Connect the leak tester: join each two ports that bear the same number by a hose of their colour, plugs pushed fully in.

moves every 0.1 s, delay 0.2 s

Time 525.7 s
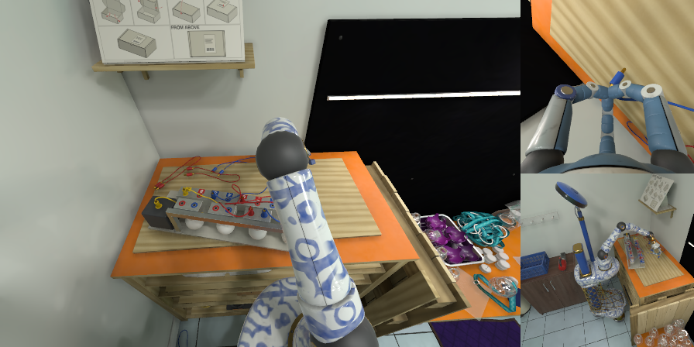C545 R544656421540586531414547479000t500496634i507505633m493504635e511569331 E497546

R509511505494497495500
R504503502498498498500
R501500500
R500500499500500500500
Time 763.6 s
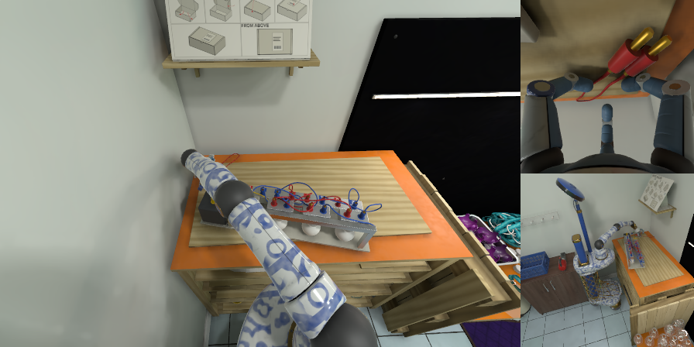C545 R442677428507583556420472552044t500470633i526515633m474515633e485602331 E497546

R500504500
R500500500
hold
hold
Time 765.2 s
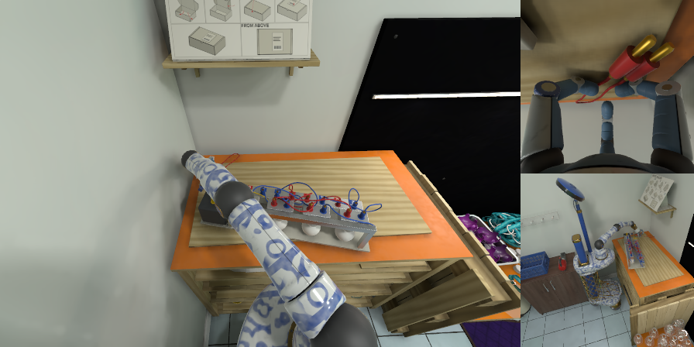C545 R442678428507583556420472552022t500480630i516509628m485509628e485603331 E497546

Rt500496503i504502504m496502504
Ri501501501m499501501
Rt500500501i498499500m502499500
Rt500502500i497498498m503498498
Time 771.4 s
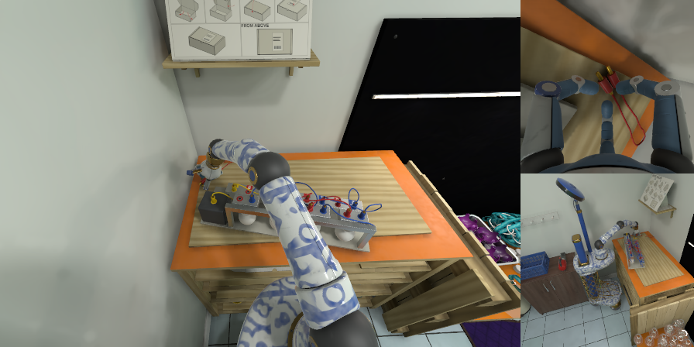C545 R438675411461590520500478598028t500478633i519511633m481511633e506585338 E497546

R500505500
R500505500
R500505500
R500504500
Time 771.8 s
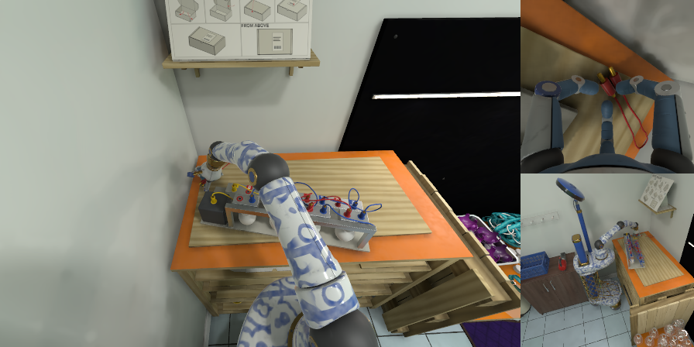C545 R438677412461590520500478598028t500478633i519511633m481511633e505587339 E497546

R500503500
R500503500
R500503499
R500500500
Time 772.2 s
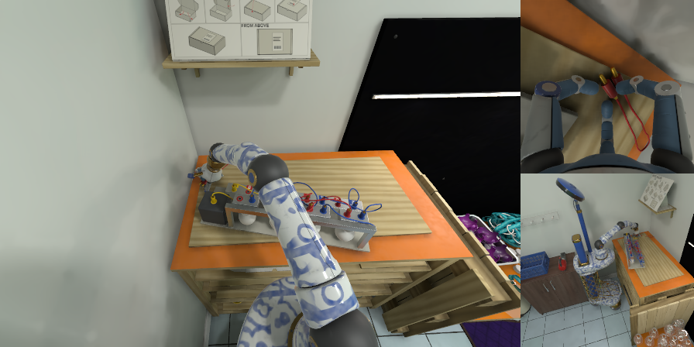C545 R438679412461590520500478598028t500478632i519511633m481511633e505588339 E497546

Rm499500500
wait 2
Rt500499501
hold
Rt500501501i498499500m501499500
R501500499t500501499i497498498m502499499
Rt500503498i495497497m505497497
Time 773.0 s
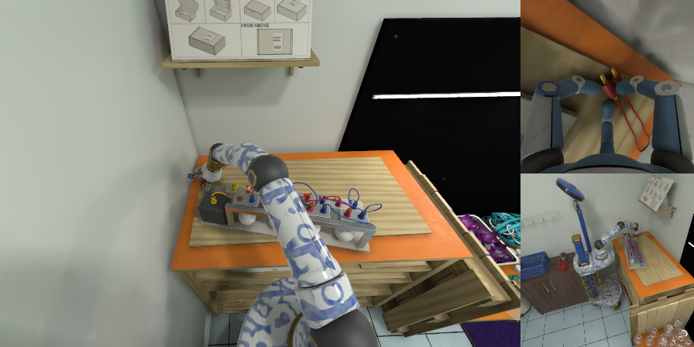C545 R437679412461590520500478598028t500478632i519511633m481511632e505588339 E497546

R500500500t500505497i494496496m507496496
Rt500503499i496498498m504498498
Ri498499500m502499500
Rt500501501
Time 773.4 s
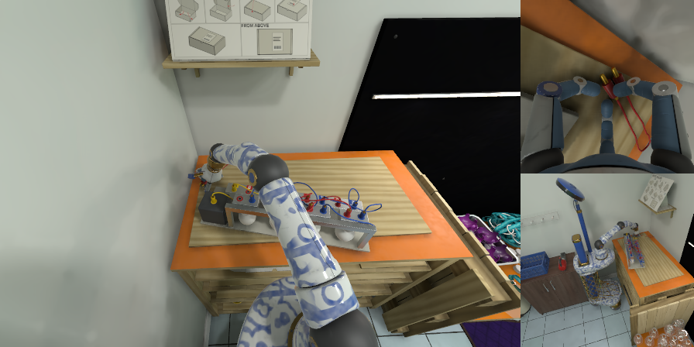C545 R438679411461590520500478598017t500483630i514508630m486508630e505588339 E497546

hold
R500501500i498499500m502499500
Rt500502500i497499500
hold
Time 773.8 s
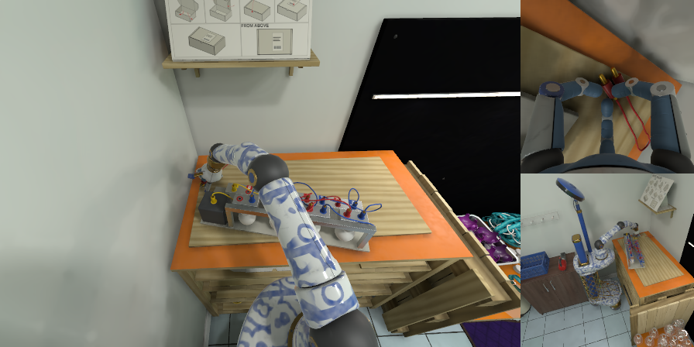C545 R438679412461590520500478598016t500484631i514508630m486508630e505587339 E497546

hold
hold
hold
R501502502
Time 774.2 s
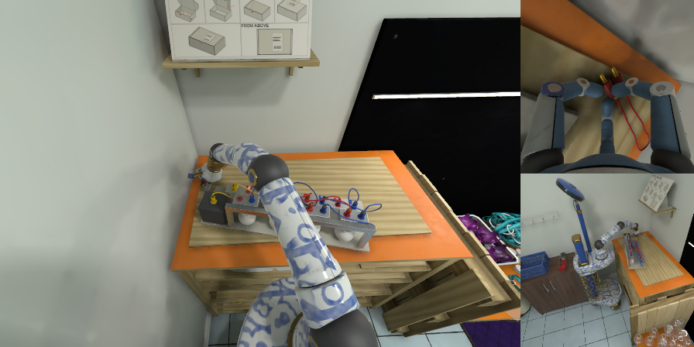C545 R438679412461590520500478598015t500485631i514508631m487508631e505587339 E497546

R503502504
R507502506500499500500
R510502509
R511502511499499500500i497499499
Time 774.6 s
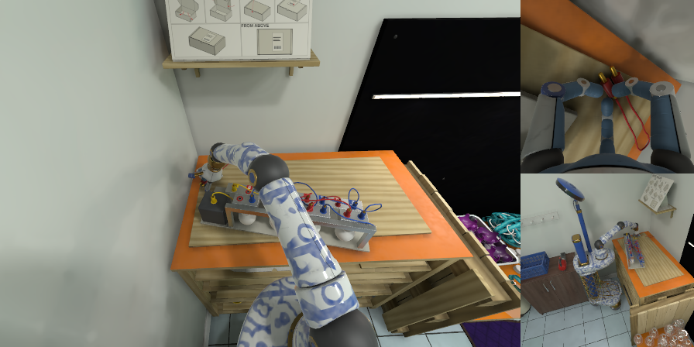C545 R438679413461590520500478598014t500485631i514508631m488507630e506588340 E497546

R512503511499499499500
R513502512500498499500t500502499i497499500m503498499
R514500512t500503499i497498499m504498499
R513500510500499500500t500501502i500500503m500500503
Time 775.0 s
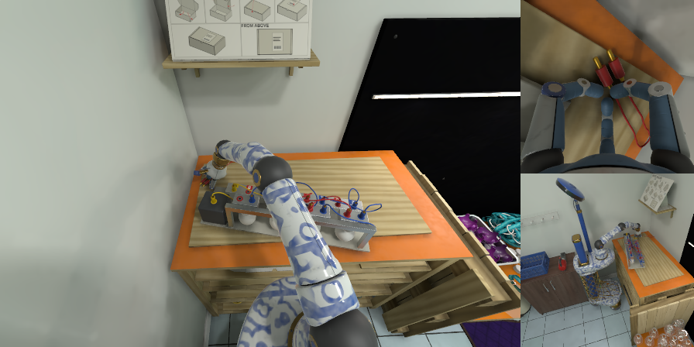C545 R443679417461590519498479598011t500486631i511506630m488507630e509592342 E497546

R507500505t500502502i499499503m501499503
Rt500503502i498499503m502499503
Rt500504501i496498501m504498501
Rt500505500i495498500m504497500
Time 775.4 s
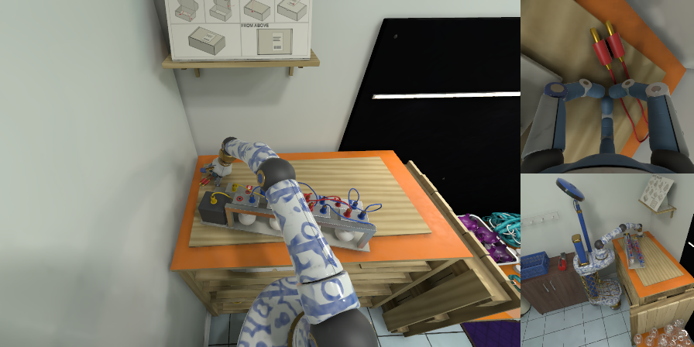C545 R447679420461590518497479598007t500488632i510505632m490506632e510594343 E497546

Rt500501500i500500499m500500499
R500496500t500493499i506504499m494503499
R499491500500501499500
R495490499498504497500t500495500
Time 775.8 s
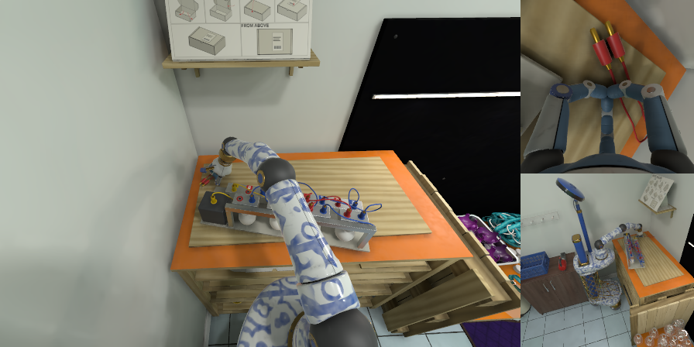C545 R447679420461590518497479598002t500491633i507505633m492504633e510593343 E497546

R490493497497508495500
R488497497497510494500m499501500
R487497497497510494500
R491498498497507495500
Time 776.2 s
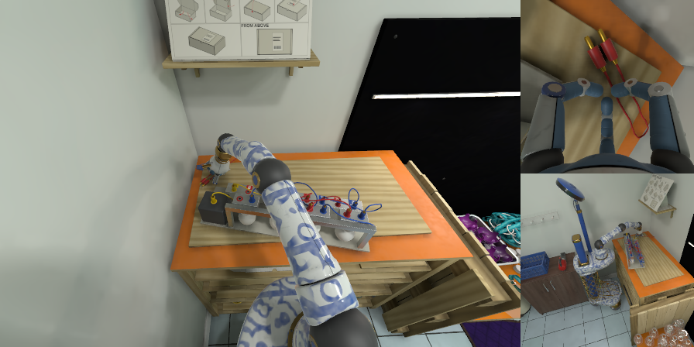C545 R445676420467593519504482598014t500485633i513508632m487507632e504595341 E497546

R496499499
R500500500500501500500
hold
hold
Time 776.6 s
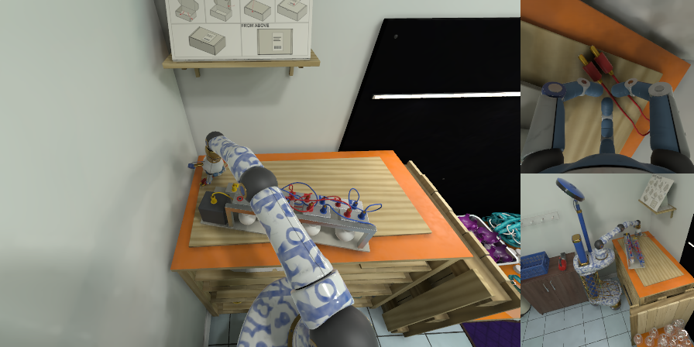C545 R442676419474595518511484598015t500485633i513508632m487508632e500598340 E497546

hold
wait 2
R501502500
R502504501500500499500
R502505501
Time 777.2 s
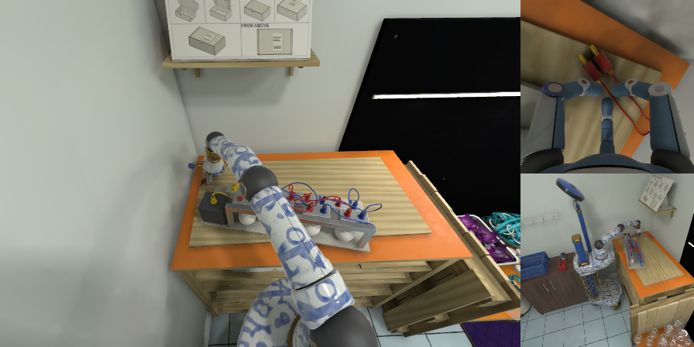C545 R442676419474595518511484598015t500485633i513508632m487508632e500598340 E497546

R500506500
R500505500
R500504500
R500503500
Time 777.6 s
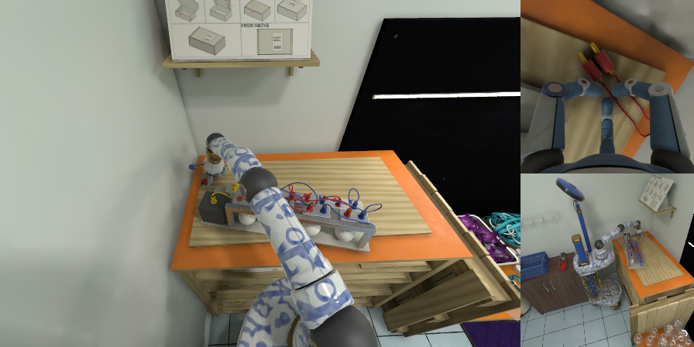C545 R442678419475595518511484598015t500485633i513508632m487508632e499600340 E497546

R500503500
R500503500
R500503500
R501503500
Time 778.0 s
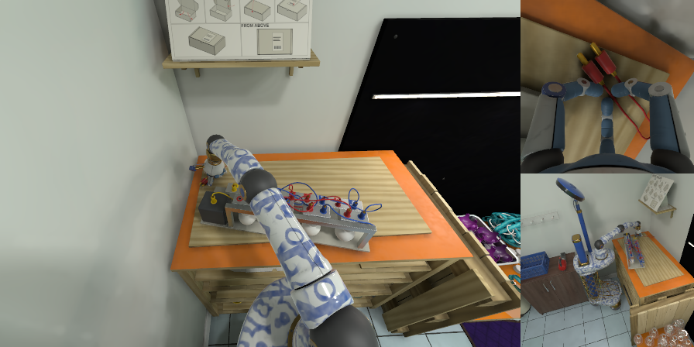C545 R442680419475595518511484598015t500485633i513508632m487508632e499601340 E497546

R500500500
hold
Rt500499501
hold
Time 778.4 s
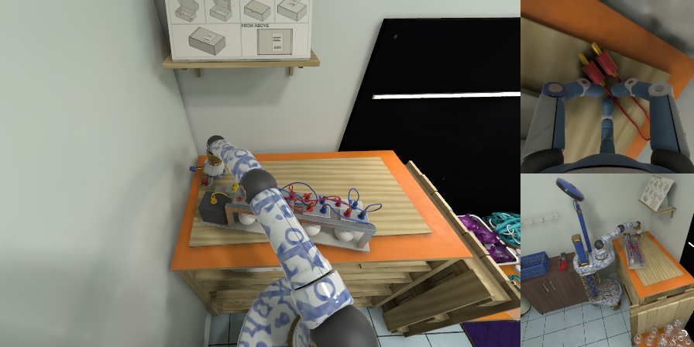C545 R442680419475595518511484598014t500485632i513508632m487508632e499601340 E497546

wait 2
Rt500501500i499499500m501499500
R501500500i498499499m501499499
R501501500t500503498i495497497m504497497
Rt500506497i493495495m507496495
Rt500506496i493495495m508496495
Rt500505498i495497497m506497497
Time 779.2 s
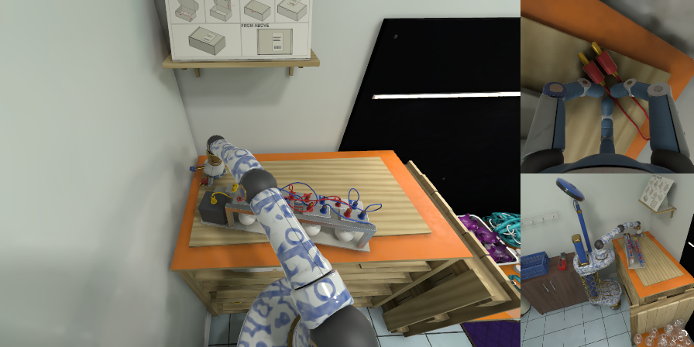C545 R442680419475595518511484598008t500487631i510506631m489506630e499601340 E497546

hold
R500500500i495497497
Rt500505498m506497497
Ri494496497m506496497
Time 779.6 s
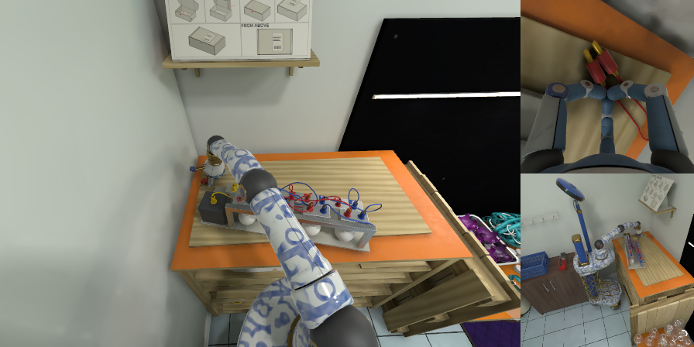C545 R442680419475595518511484598003t500490631i508505630m492505630e499601340 E497546

R500500500
Rt500505497i494496496m507496496
Ri495496496m506497496
R500498500t500503499i497498498m504498498
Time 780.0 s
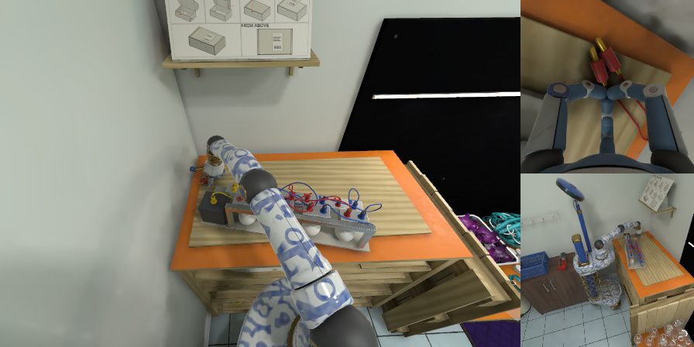C545 R442680419475595518511484598002t500491631i507504631m492505631e499601340 E497546

R500496500t500502499i498499499m502499498
R500493500i498498499
R500491500m503498499
R500489500i497498498m503498498
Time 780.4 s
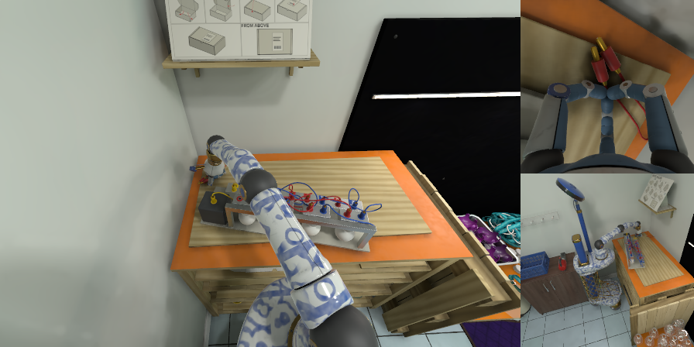C545 R442679419475595518511484598002t500491632i507505631m492505631e499600340 E497546

R500488499t500503498
R500492499m504498498
hold
Rm504498497
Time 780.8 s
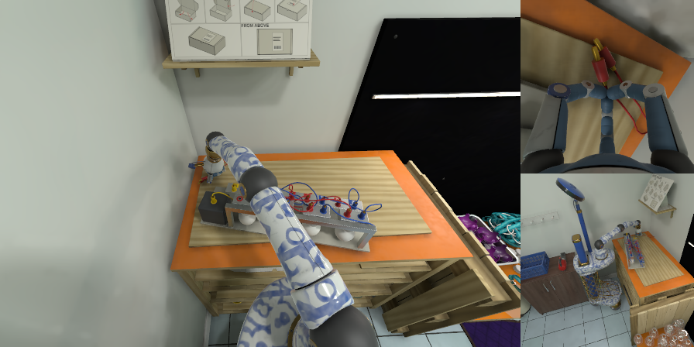C545 R442675419475595518511484598002t500491632i507505631m492504632e500598340 E497546

R500499500t500504498i496497497
hold
Rm505497496
hold
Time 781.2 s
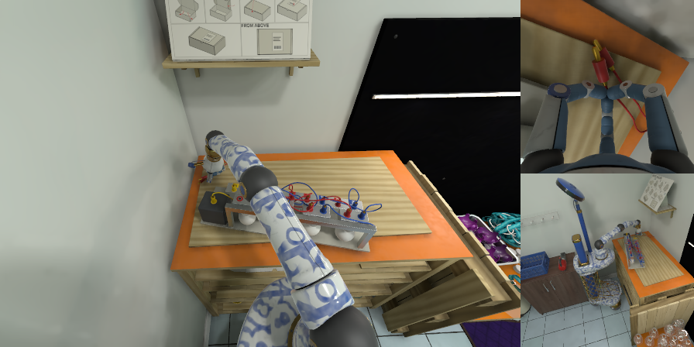C545 R442674419475595518511484598002t500491632i507505631m492505632e499598340 E497546

Ri495497497
hold
Rm506497496
Rt500505497i495496496
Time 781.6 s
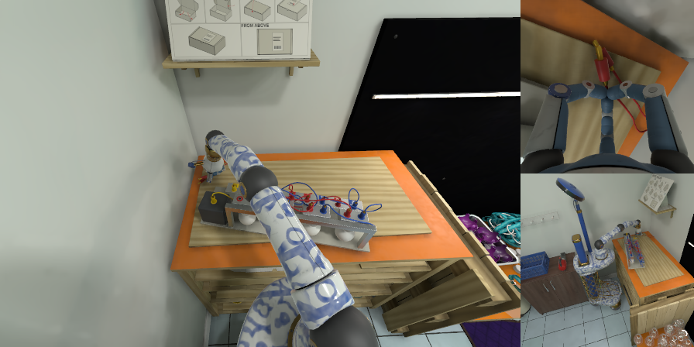C545 R442674419475595518511484598002t500491632i507505631m492505632e499598339 E497546

R501500500
R503497501i494496496m507496495
R506494503501499500500
R512489506502497499500t500505497
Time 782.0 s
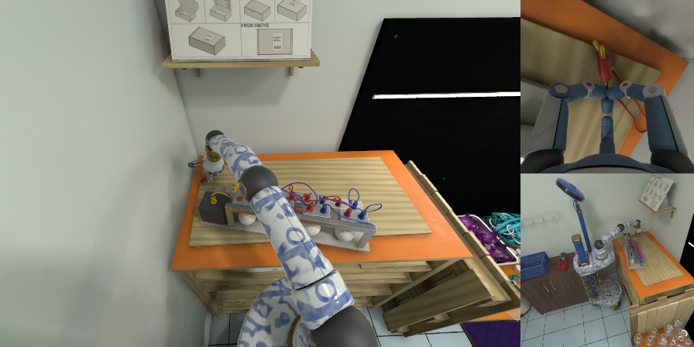C545 R443674419475595518511484598001t500491632i507505631m492505632e500597340 E497546

R518485508502494497500t500506496
R527484510504487495500i493496495m508496494
R536486512506479492500
R542488513506473490500i492495494m509495493
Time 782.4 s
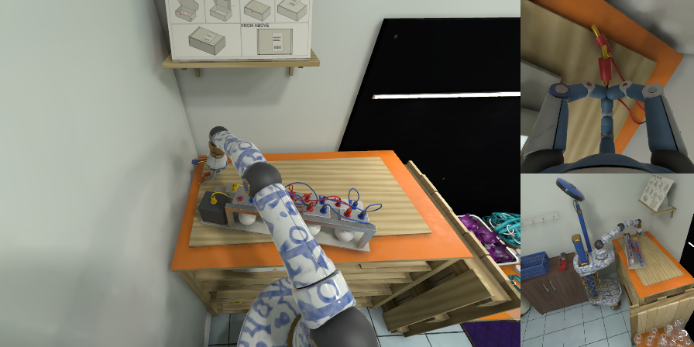C545 R449669422476595519503481598001t500491632i506504632m492504632e504593340 E497546

R546490514506469488500t500507495
R548493512506467488500
R549493510506467488500
R552494508506466488500
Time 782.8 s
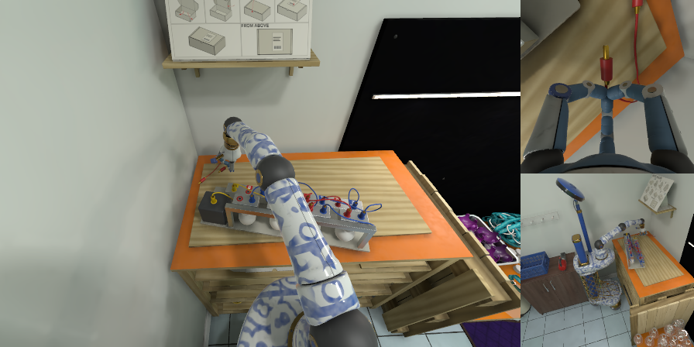C545 R468664428482596520460474588001t500491632i506504631m492504632e513590343 E497546

R552497505505466489500
R553498504504466489500
R554498504503466489500
R553499502502468490500
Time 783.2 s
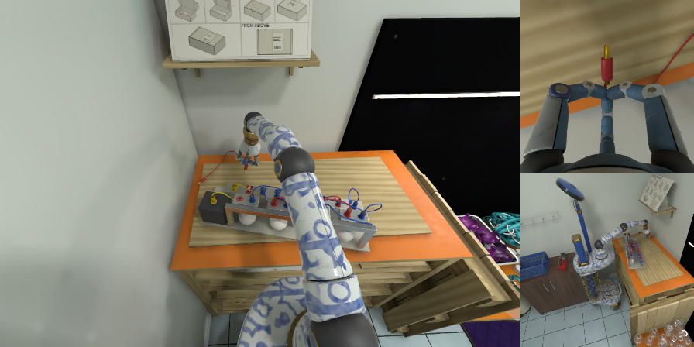C545 R490663432487597520418478553001t500492632i506504631m492504632e526584344 E497546

R554500500502470490500
R554500498501472490500
R553500497501474491500
R553501496501476492500
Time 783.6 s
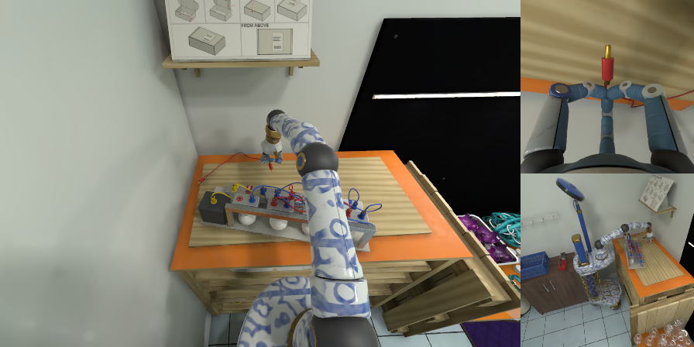C545 R514662433492598519401490509001t500492632i506504631m492504632e538582343 E497546

R554502494500477492500
R552503492499479493500
R550504491499481494500
R548504489499484495500
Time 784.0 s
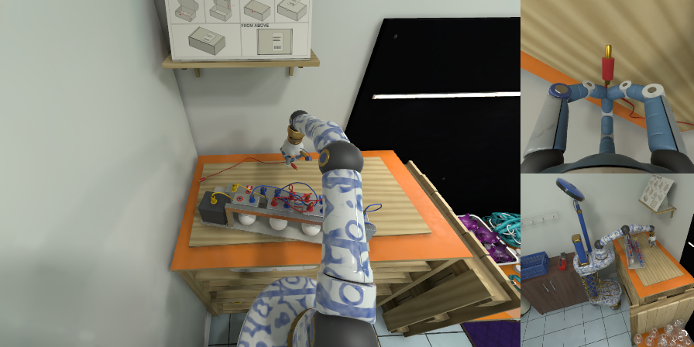C545 R538663431497598518404502472001t500492632i506504631m492504632e551580341 E497546

R546506486499487495500
R543507484499490496500
R541509483499492497500
R540510482498493498500
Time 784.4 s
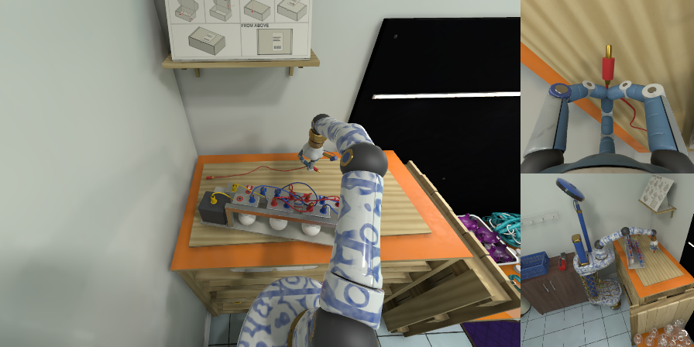C545 R558666426500599517413508451001t500492632i506504631m492504632e562578338 E497546

R538509481498494498500
R531507484499496498500
R521504489499497498500
R511502495
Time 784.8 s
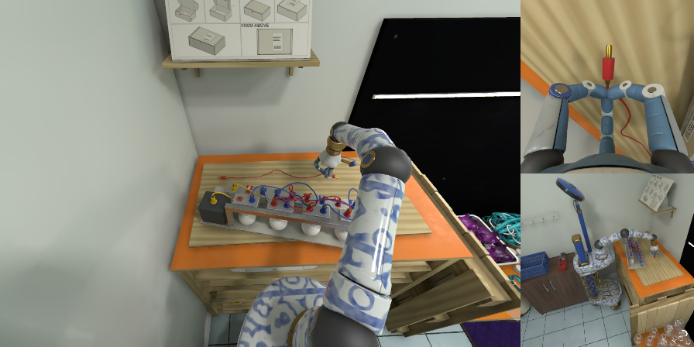C545 R575670418501599515419509443001t500492632i506504631m492504632e571577333 E497546

hold
hold
hold
hold
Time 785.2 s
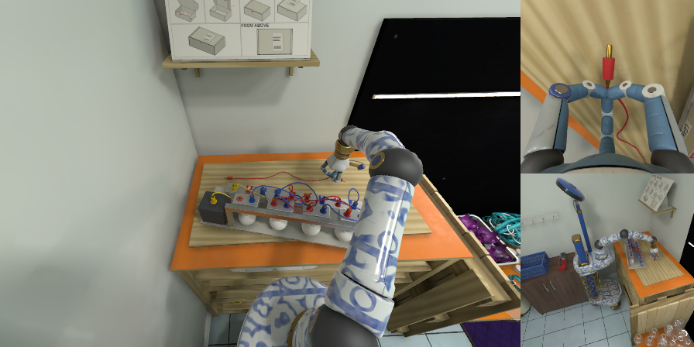C545 R580671416502599514420510441001t500492632i506504631m492504632e572577333 E497546

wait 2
R503501500500499500500
R508503499499499500500
R514505498499498500500
R518506497498497500500
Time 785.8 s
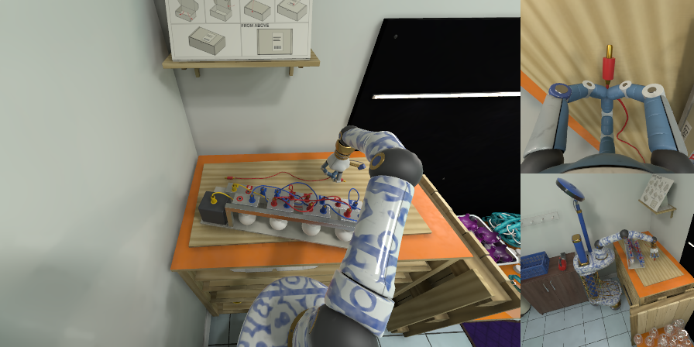C545 R581671416502599513420510440001t500492632i506504631m492504632e573578333 E497546

R519507497498497500500
R518509497498498500500
R513510498498499500500
R508509499498499500500
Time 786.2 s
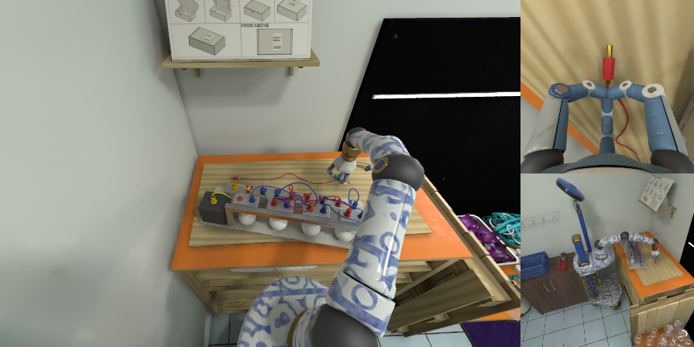C545 R589675415501599511423508437001t500492632i506504631m492504632e576583333 E497546

R506509499498499500500
R505508499
R503506499499500500500
R502504499
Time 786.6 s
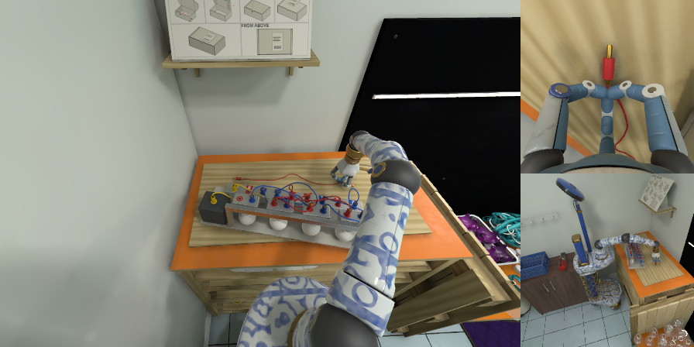C545 R592679415501600508424506436001t500492632i506504632m492504632e577587335 E497546

hold
hold
R500500500t500504497i496497496m506497495
Rt500498499i502500499m500500498
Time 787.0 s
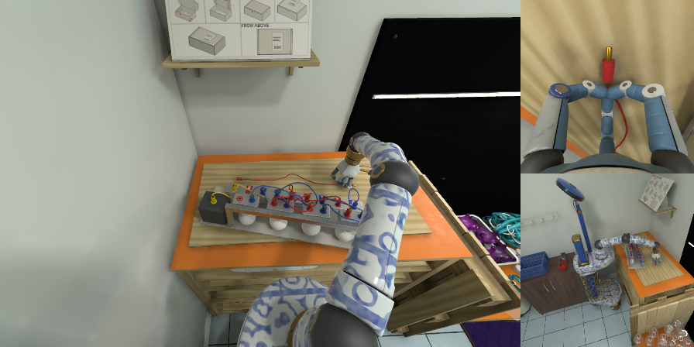C545 R593680415501600507424505436001t500492632i506504632m492504632e577588335 E497546

Rt500494500i506503501m496503500
Rt500494501i506503502m495503501
hold
Rt500498501i503501501m497502501
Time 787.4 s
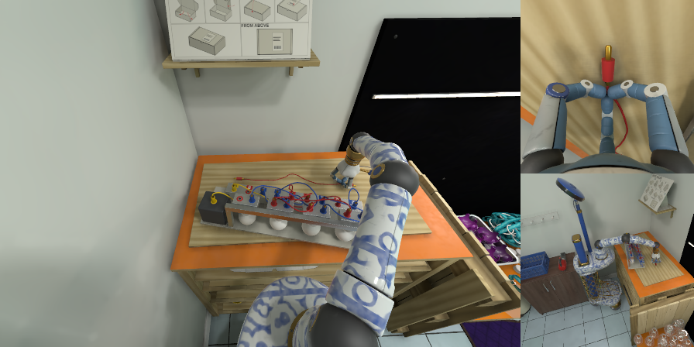C545 R593680415501600507424505436010t500487632i511506632m489506632e577588335 E497546

Rt500495500i505502500m495502500
Rm496502500
hold
Ri501501500
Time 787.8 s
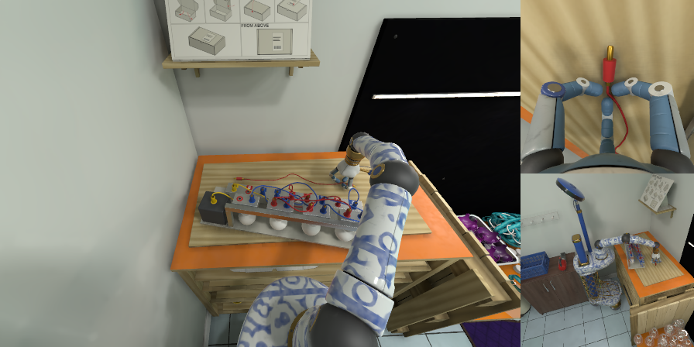C545 R593680415501600507424505436020t500482633i515508633m485509632e577588335 E497546

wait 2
R500499500
R500497500
R500492500
R500488500t500501500m501500500
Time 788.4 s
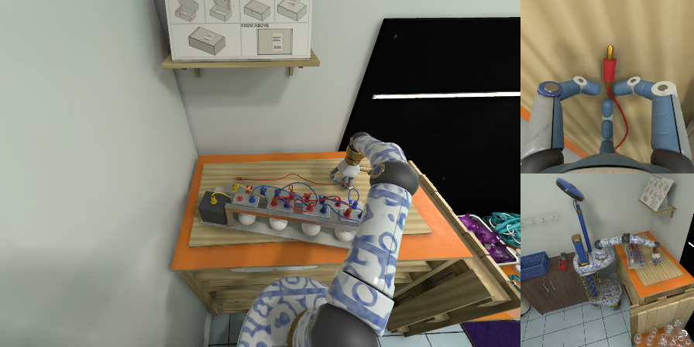C545 R593679415501600507424505436022t500481633i516509633m483509633e577588335 E497546

R500482500
R500479500i499500500
R500480499t500503499i496498498m503498498
R501484500t500501500i499499500m501499500
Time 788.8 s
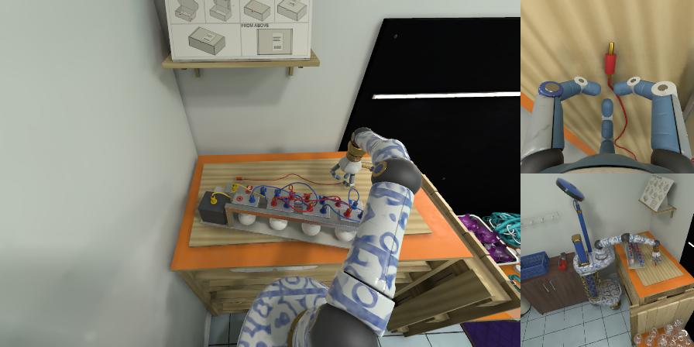C545 R593672415501600507424505436021t500482633i516509633m484509633e577585334 E497546

R500490500
hold
hold
hold
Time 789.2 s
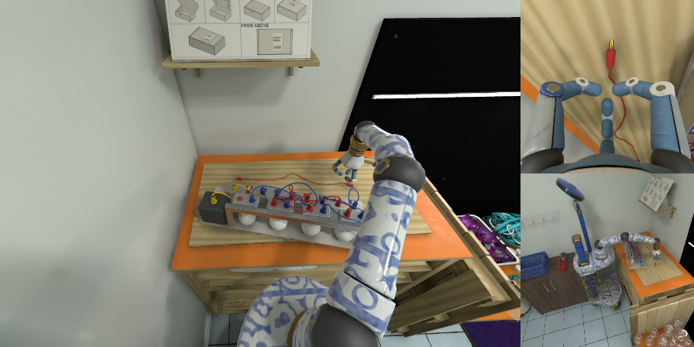C545 R593668414501600507424505436018t500483633i515508633m485509633e576583333 E497546

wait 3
R491494501500505502500
R479487501499510503500
R464478502499516505500
R453472503499521507500
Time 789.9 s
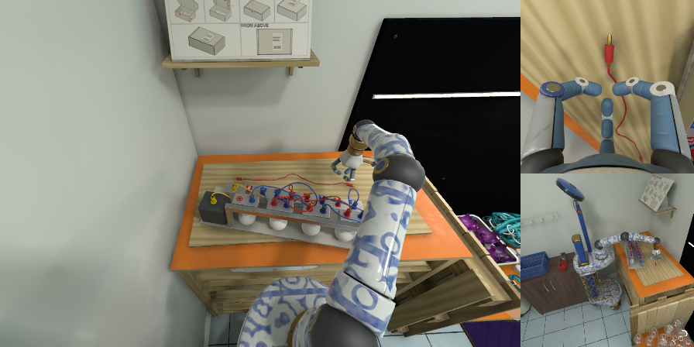C545 R588665415499600507419503442018t500483633i515508633m485509633e575581333 E497546

R447468503498524508500
R445467503497525509500
R445468503496525509500
R444471503495525509500
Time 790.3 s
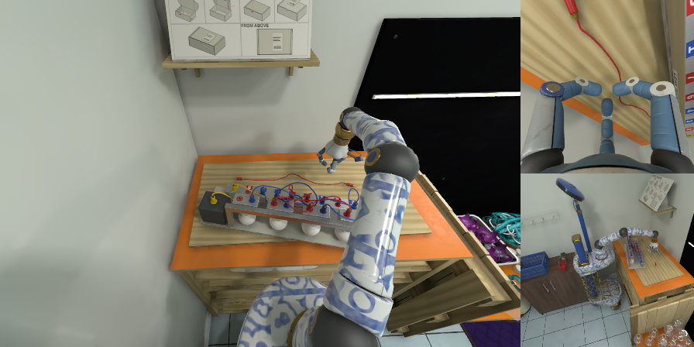C545 R566652416490599506404492473018t500483633i515508633m485508633e566572332 E497546

R441477504495526509500
R439484504494527509500
R437492503493527509500
R437497504493528509500
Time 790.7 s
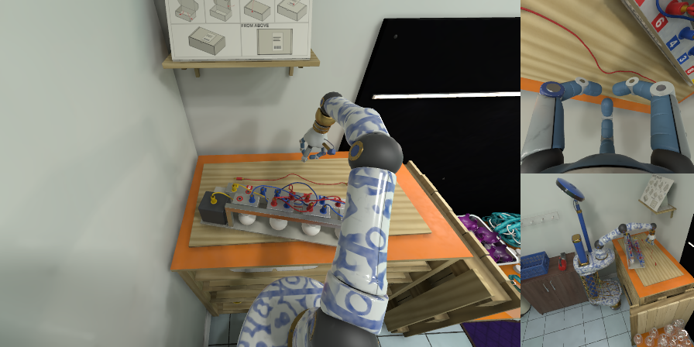C545 R540642417480598504403480513018t500483633i515508633m485508633e555568334 E497546

R437499504492528509500
R437500504491528509500
R437503504490528509500
R438507504490527509500
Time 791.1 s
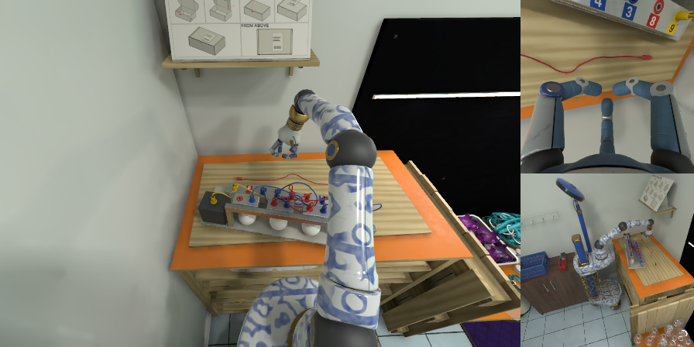C545 R512641418470595502420473554018t500483633i515508633m485508633e544570337 E497546

R447522503491523508500
R457538502492518506500
R469550502494513505500
R478555502496510504500
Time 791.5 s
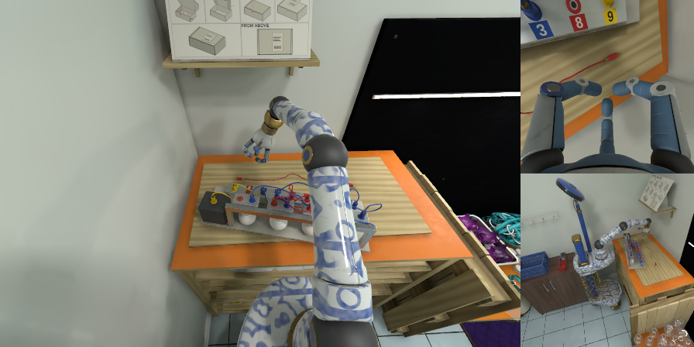C545 R488650419461592501447477582018t500483633i515508633m485508633e534577341 E497546

R487549501498506502500
R493539500499503501500
R498526500
R501514500
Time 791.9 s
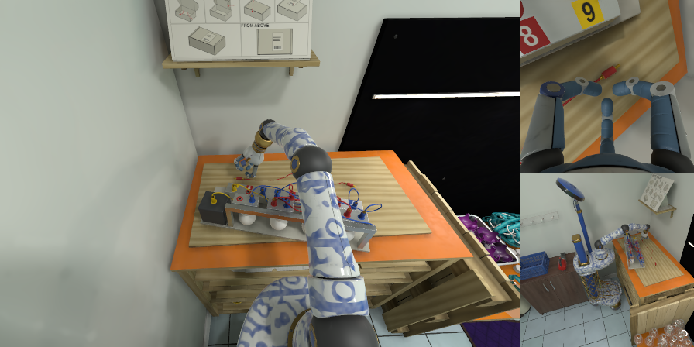C545 R480671419458591500457480588018t500483633i515508633m485508633e531588345 E497546

R501506500
hold
hold
hold
